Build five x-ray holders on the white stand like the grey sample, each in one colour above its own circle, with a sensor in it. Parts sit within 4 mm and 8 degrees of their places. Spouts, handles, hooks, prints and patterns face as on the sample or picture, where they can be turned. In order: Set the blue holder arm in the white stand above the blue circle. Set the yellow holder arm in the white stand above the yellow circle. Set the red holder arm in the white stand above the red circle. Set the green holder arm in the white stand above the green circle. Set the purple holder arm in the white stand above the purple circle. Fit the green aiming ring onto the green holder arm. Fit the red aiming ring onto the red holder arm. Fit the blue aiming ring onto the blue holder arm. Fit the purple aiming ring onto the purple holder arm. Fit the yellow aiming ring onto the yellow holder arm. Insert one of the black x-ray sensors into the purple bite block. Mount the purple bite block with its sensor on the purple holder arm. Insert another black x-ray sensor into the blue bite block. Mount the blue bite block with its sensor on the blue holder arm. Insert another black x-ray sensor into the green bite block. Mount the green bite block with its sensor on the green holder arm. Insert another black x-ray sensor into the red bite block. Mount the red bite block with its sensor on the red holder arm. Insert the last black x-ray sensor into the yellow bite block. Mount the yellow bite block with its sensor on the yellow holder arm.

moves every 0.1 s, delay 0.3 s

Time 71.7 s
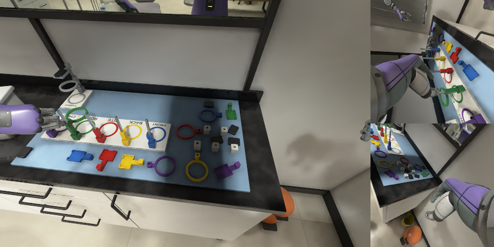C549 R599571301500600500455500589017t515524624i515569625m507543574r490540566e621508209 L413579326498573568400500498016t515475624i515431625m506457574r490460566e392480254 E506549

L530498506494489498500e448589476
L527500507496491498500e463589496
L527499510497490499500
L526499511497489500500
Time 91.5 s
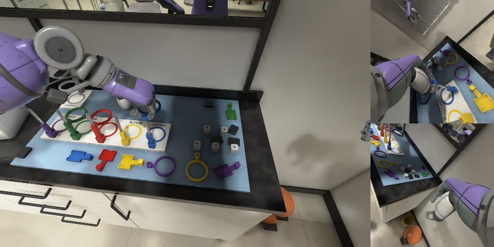C549 R599571301500600500455500589017t515524624i515569625m507544574r490540566e620507209 L472581330503598521400501507003t516466624i516442625m507455563r490457556e389543280 E506549

hold
hold
hold
L500508499507500500500
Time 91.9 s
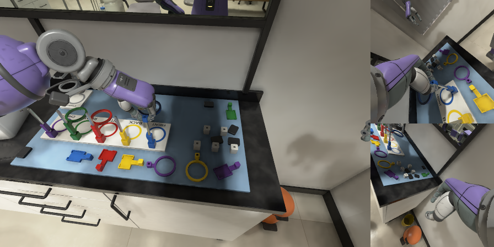C549 R599571301500600500455500589017t515524624i515569625m507544574r490540566e620507209 L472582330503598521400501507003t516466624i516442625m507455563r490457556e389543280 E506549

L500514498513500500500
L499517496518501499500
L499516497520501498500
L499517497522501498500
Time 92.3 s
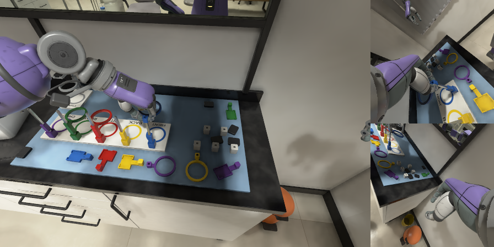C549 R599571301499600500455500589017t515524624i515569625m507544574r490540566e620507209 L472584330503596527400501507003t516466624i516442625m507455563r490457556e387544278 E506549

L499517497521501498500
L499519497521501498500
L500521497520501498500
L500521498514501499500
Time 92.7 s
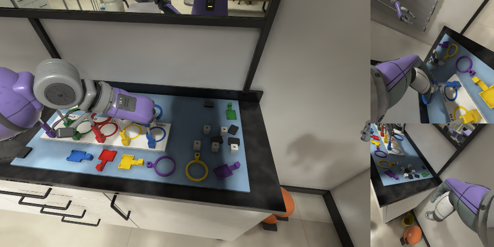C549 R599571301499600500455500589017t515524624i515569625m507544574r490540566e621507209 L472589330505585552400501509003t515466624i516442625m507455563r490457556e382545269 E506549

L500520499
L500517500
L500513501
L499508501
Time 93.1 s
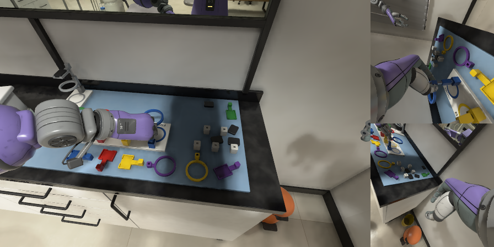C549 R599571301499600500455499589017t515524624i515569625m507544574r490540566e621507209 L472595330508571570401501510003t515466624i516442625m507455563r490457556e381548264 E506549

Lt505484495
hold
hold
L499503501t503492498i501508498
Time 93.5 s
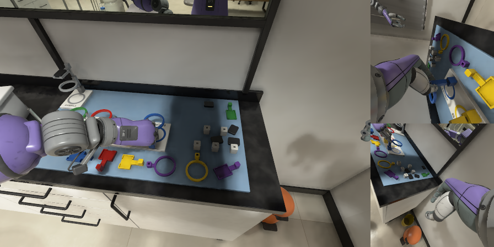C549 R599571301500600500455499589017t515524624i515569625m507544574r490540566e621507209 L472598329508570571401501510003t514466624i516442625m507455563r490457556e381549264 E506549

L499502501t499500500i500500501
L499501501t500501500i500499500
L499500501t500502500i500499499
Lt501502500i500499499
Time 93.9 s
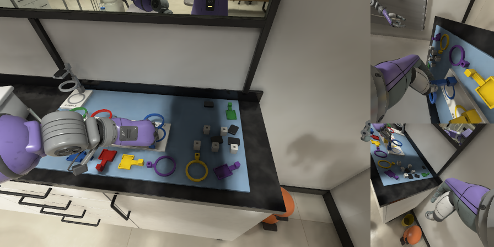C549 R599571301500600500455500589017t515524624i515569625m507544574r490540566e620507209 L472598329508570571401501510003t515466624i516442625m507455563r490457556e381549264 E506549

L500499500t500502500i500498500
L500495495t500506500i499493500m500502503r500502504
L499490490500501500500t500502500i499497500m500502505r500503506
L497490484496508501500t500504500i499494500m500501508r500503507
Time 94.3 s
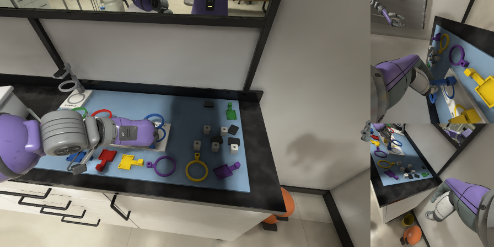C549 R599571301499600500455500589017t515524624i515569625m507544574r490540566e620507209 L472598329508571570401501510007t515469624i516439625m507455563r490457556e381549264 E506549

L495491482493515502500r500501506
L495495486491519502500m499500504
L496501491491521503500t501501500m499500502
L497505494490522503500m500500502r500500501
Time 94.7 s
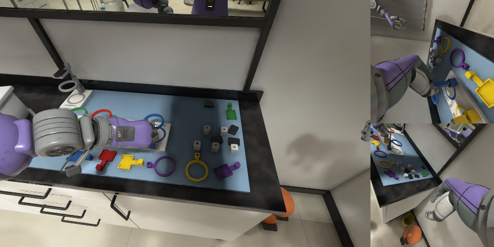C549 R599571301500600500455499589017t515524624i515569625m507544574r490540566e620507209 L471595326510572569401500514012t514472624i515434626m507457568r490460561e380545263 E506549

L498507494489525505500m500500502r500500501
L497508494489529506500m500499502e514508526
L498509493489531508500
L498510494490531510500
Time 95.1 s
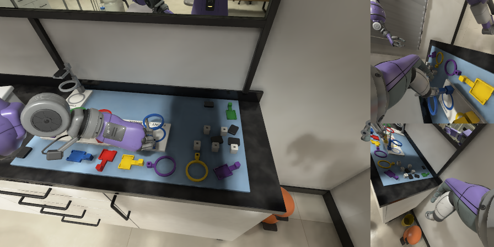C549 R599571301500600500455500589017t515524624i515569625m507544574r490540566e620507209 L470595320524580554409500541015t515474624i515431626m506457572r490460565e379541264 E506549

L499512494490531511500
L499513495492530512500
L500515494494530513500
L500515495495527513500
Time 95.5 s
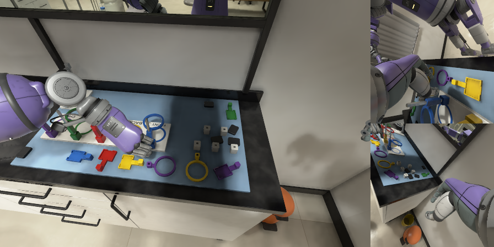C549 R599571301500600500455500589017t515524624i515569625m507544574r490540566e621507209 L469600316533591526438500578016t515474624i515431626m506456574r490460566e389547279 E506549

L501515496497520510500
L501513498499513507500
L501508498
L500503500500501501500
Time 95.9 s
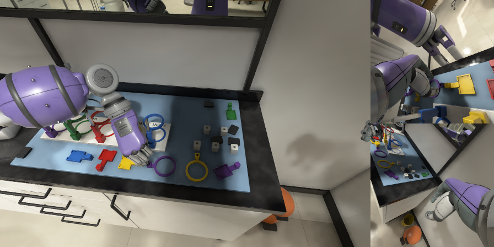C549 R599571301500600500455500589017t515524624i515569625m507544574r490540566e620507209 L469606313524597506473501596016t515474624i515431626m506456574r490460566e400551290 E506549

hold
L500500500
L501501500t500498500i500504500
L503508501t500496499i500505499e503500502
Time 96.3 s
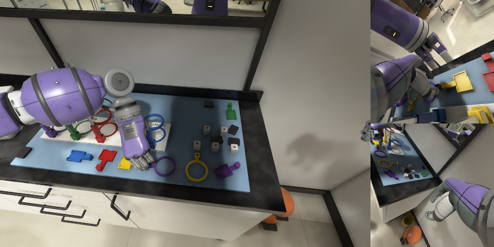C549 R599571301500600500455500589017t515524624i515569625m507544574r490540566e620507209 L469609313520598504481500598016t515474624i515431626m506456574r490460566e402552292 E506549

L505515501t500498500i500503500
L505517501t499496500i500505500
L503514500
L501508500501501500500t500497500i501506500
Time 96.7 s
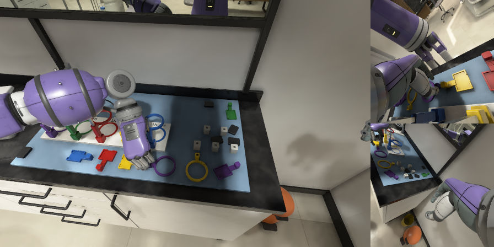C549 R599571301500600500455500589017t515524624i515569625m507544574r490540566e621507209 L470612313520598504481500598011t515472624i515435625m506456574r490460566e404552293 E506549

Lt501497500i501506500
Lt500496500i500506500
Lt500499500i500502499
Lt501493498i501507497m500500499r500500499
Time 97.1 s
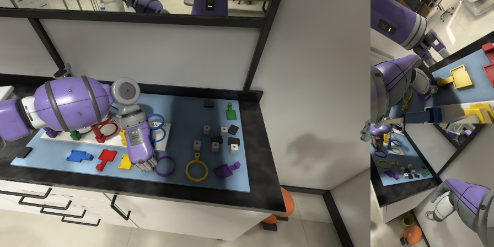C549 R599571301500600500455500589017t515524624i515569625m507544574r490540566e621507209 L471616313520598504482500598006t515469624i516440626m506456574r490460566e405554293 E506549

Lt501487496i502513495m500500497r500500497
Lt502483494i503516494
Lm500500497r500500497
L500499500i503517494m500500497r500500497
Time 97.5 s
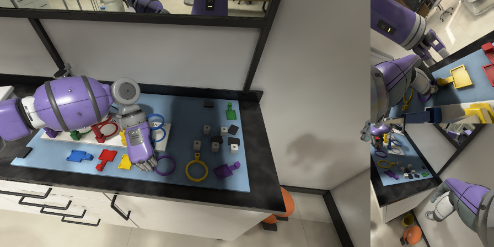C549 R599571301500600500455500589017t515524624i515569625m507544574r490540566e621507209 L471615313520598504482500598004t515468624i516442625m506456574r490460565e405554293 E506549

L500493500m500500497
L499483500500499500500m500500497r500500497
L491469498500495500500
L479458495500490500500t501484495m500500497r500499497
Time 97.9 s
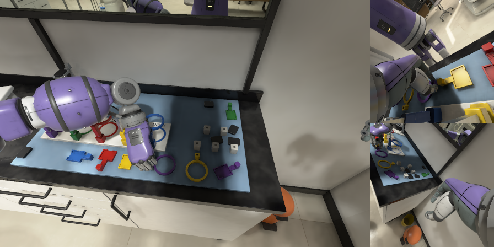C549 R599571301500600500455500589017t515524624i515569625m507544574r490540566e621507209 L471615313520598504482500598003t515467624i516442626m506456569r490460561e404554293 E506549

L465452493500485500500
L455453494500480500500
L448458497499476500500m500500497r500499498e459470456
L444462500499474500500e464470452
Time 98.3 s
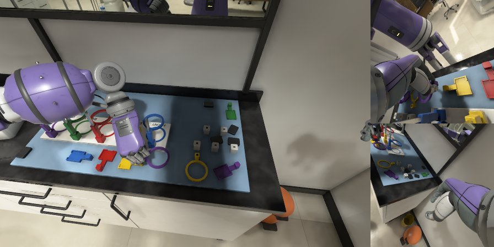C549 R599571301499600500455499589017t515524624i515569625m507544574r490540566e620507209 L463599312519598507469499595003t515467624i516442626m506456566r490459558e395546287 E506549

L442467505500473500500
L442471510500472500500
L439477515500471500500
L438480519500471500500
